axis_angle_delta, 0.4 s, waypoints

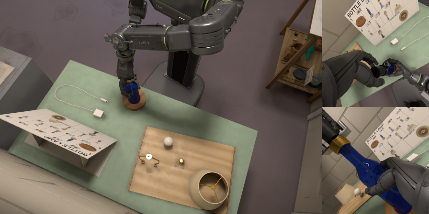R 434 -1 133, 24 97 -3, 97 -24 1, 47, tips 13 7 105, 18 66 106, 3 66 106, -10 68 102, -23 76 91. L 432 -18 294, -41 -9 -91, -87 -26 42, 41, tips 13 -13 105, 20 -66 105, 5 -66 105, -8 -34 55, -18 -32 50. Base. Camera 789 371 1126, -33 -20 -92, -56 83 2

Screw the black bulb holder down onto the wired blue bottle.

right position: 0.0 -0.1 0.0; rotation: 0.85 0.52 0.09 0.2; gripper: 3.2; thumb: -0.3 3.0 -0.4; index: 0.0 -1.6 -0.2; middle: 0.0 -1.0 -0.2; ring: 0.0 -0.7 -0.1; little: -0.1 0.0 0.0
left position: -0.1 0.0 0.0; rotation: 0.01 -0.03 1.00 52.2; gripper: 3.0; thumb: 0.0 -0.5 0.0; index: 0.0 0.5 0.0; middle: 0.0 0.5 0.0; ring: 0.0 0.0 0.0; little: 0.0 0.0 0.0
base: 0.0 0.0 0.0
